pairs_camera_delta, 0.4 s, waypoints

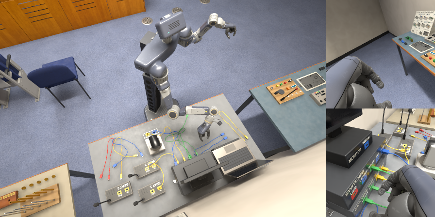R 327 236 1286, 25 81 53, -90 40 -19, 19, tips 15 23 124, 15 71 126, 7 43 74, -10 40 66, -22 40 59. L 581 -618 1399, 42 56 71, -87 47 15, 14, tips 15 -27 124, 15 -67 125, 6 -43 74, -10 -40 66, -22 -39 60. Base. Camera 1477, 0 -43 -90

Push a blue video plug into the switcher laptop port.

R: position x=+42 y=-16 z=+13 rotation rx=+1.0 ry=-11.1 rz=-22.6 grip=-1 thumb thumb_x=+0 thumb_y=+0 thumb_z=+0 index index_x=+0 index_y=+0 index_z=+0 middle middle_x=+0 middle_y=+0 middle_z=-1 ring ring_x=+0 ring_y=+0 ring_z=+0 little little_x=+0 little_y=+0 little_z=+0 | L: position x=-1 y=+0 z=+0 rotation rx=+0.0 ry=+0.1 rz=+0.0 grip=+1 thumb thumb_x=-1 thumb_y=+0 thumb_z=+0 index index_x=+0 index_y=+0 index_z=+0 middle middle_x=+0 middle_y=+0 middle_z=+0 ring ring_x=+0 ring_y=+0 ring_z=+0 little little_x=+1 little_y=+0 little_z=-1 | base forward=+0 left=+0 turn_left=+0.0
